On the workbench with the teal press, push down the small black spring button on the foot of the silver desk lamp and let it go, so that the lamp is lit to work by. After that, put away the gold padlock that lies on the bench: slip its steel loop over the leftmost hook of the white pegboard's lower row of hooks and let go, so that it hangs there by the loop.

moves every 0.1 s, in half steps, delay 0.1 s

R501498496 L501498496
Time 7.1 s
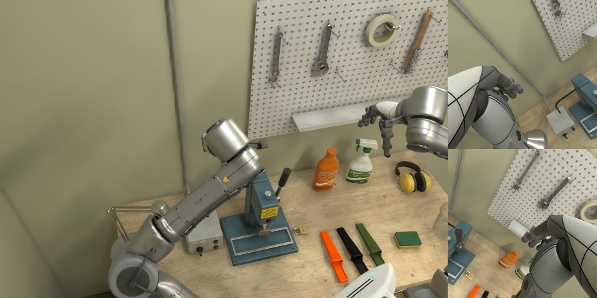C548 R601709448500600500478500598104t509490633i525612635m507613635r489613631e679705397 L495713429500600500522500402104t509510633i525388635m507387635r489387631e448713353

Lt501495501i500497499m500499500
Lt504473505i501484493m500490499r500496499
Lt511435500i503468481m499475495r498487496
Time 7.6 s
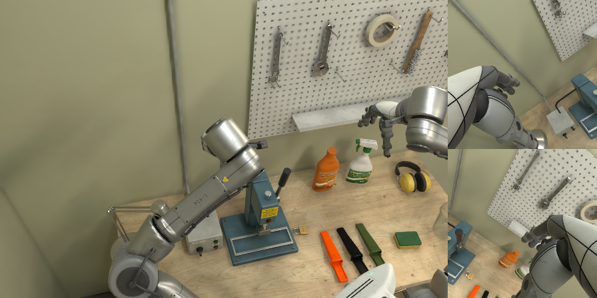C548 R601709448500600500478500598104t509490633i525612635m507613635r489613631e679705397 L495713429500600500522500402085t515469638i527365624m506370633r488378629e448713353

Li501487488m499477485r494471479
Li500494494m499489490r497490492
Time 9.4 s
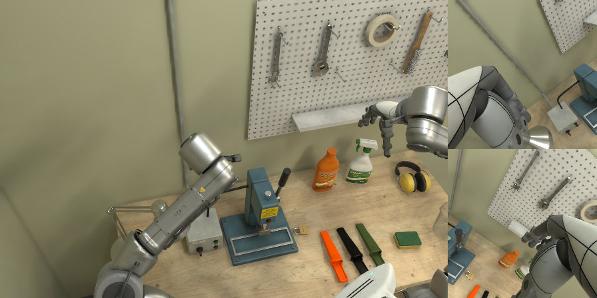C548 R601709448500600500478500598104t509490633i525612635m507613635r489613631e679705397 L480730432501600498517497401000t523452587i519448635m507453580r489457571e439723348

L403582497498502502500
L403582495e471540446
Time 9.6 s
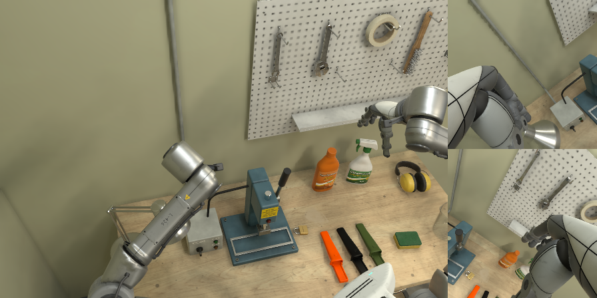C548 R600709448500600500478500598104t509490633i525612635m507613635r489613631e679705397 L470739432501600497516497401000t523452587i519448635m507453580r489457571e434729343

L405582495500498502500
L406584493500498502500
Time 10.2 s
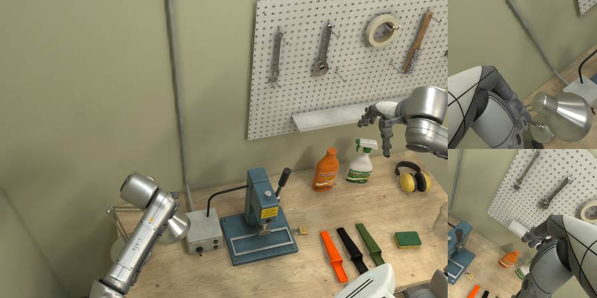C548 R600709448500600500478500598104t509490633i525612635m507613635r489613631e679705397 L441766431499600495516495401000t523452587i519448635m507453580r489457571e427741326

L427600489504504503500
L435606490504506503500
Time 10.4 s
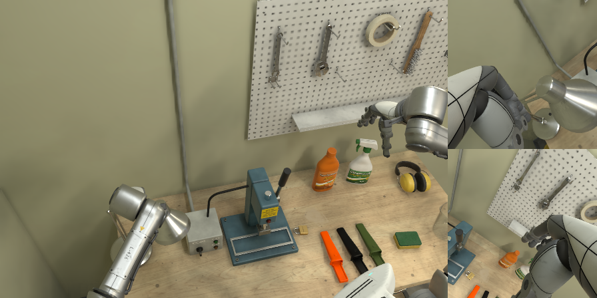C548 R600709448500600500478500598104t509490633i525612635m507613635r489613631e679705397 L432776430498600496515496401000t523452587i519448635m507453580r489457571e426744322

L442610494506508503500
R504500499 L452616495506510501500
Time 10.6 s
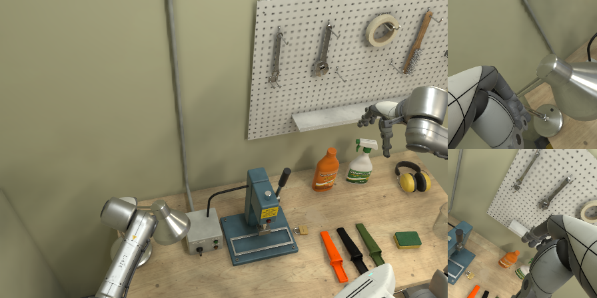C548 R600709448500600500478500598104t509490633i525612635m507613635r489613631e679705397 L425787429497600497513497401000t523452587i519448635m507453580r489457571e426746318

L460620499506512501500
L469624502508516501500
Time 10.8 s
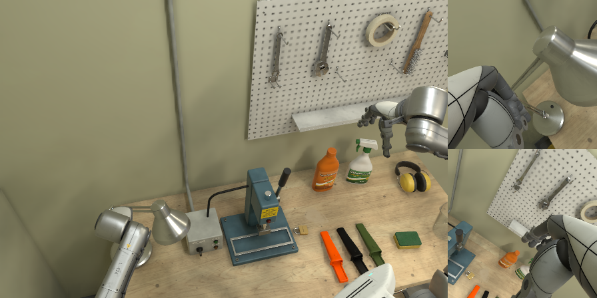C548 R600709448500600500478500598104t509490633i525612635m507613635r489613631e679705397 L420800429497600498509499400000t523452587i519448635m507453580r489457571e425747316

L480624509508518503500
L491624517509518504500e492520533
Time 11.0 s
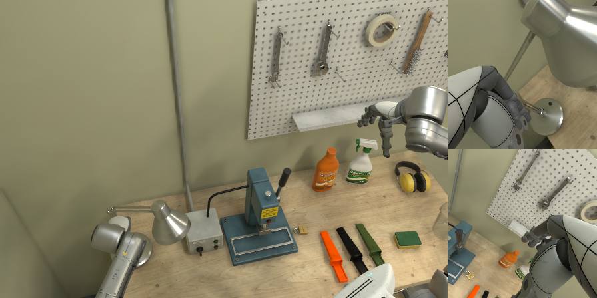C548 R600709448500600500478500598104t509490633i525612635m507613635r489613631e679705397 L417813429496600501503501400000t523452587i519448635m507453580r489457571e425749316

L500624524509520504500e489528547
L506622534511522504500e489536559
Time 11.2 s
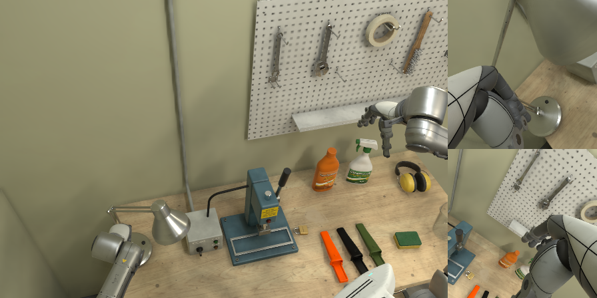C548 R600709448500600500478500598104t509490633i525612635m507613635r489613631e679705397 L416825431495600504496504400000t523452587i519448635m507453580r489457571e424752318

L511622539509522506500e488552563
L517616552511522508500e491560572
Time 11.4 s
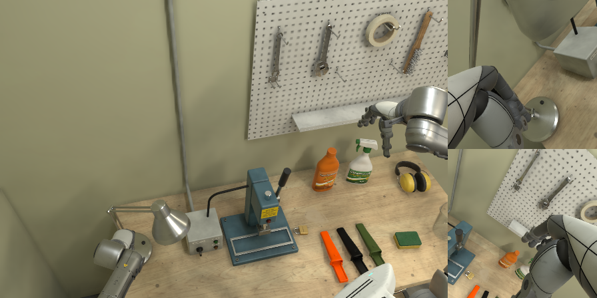C548 R601709448500600500478500598104t509490633i525612635m507613635r489613631e679705397 L416838435494600507488506401000t523452587i519448635m507453580r489457571e423755324

L519612560512522510500e495568582
L519604573512520512500e500580587
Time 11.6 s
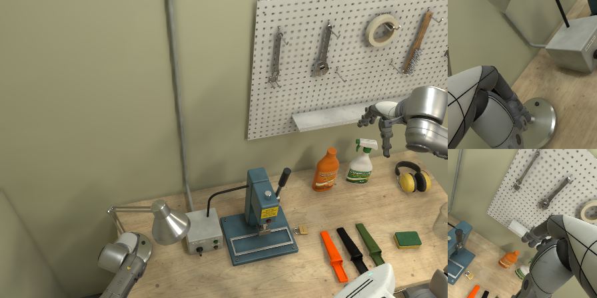C548 R600709448500600500478500598104t509490633i525612635m507613635r489613631e679705397 L417850441492599511481509402000t523452587i519448635m507453580r489457571e422761330

L517596582512518514500
L514584592513514517500
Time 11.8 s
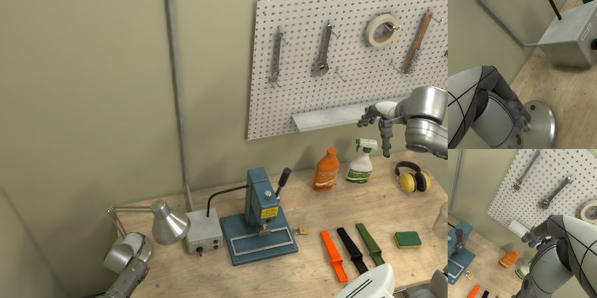C548 R600709448500600500478500598104t509490633i525612635m507613635r489613631e679705397 L418861448489598515473511404000t523452587i519448635m507453580r489457571e422768339

L507570597513510519500
L498556589511504518500
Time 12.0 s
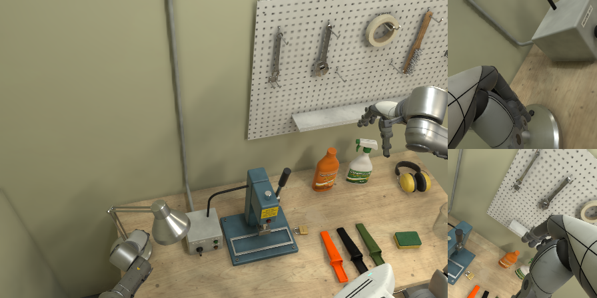C548 R600709448500600500478500598104t509490633i525612635m507613635r489613631e679705397 L419870458484597519468513406000t523452587i519448635m507453580r489457571e423777347

L493542582511500516500
L492532564510498514500
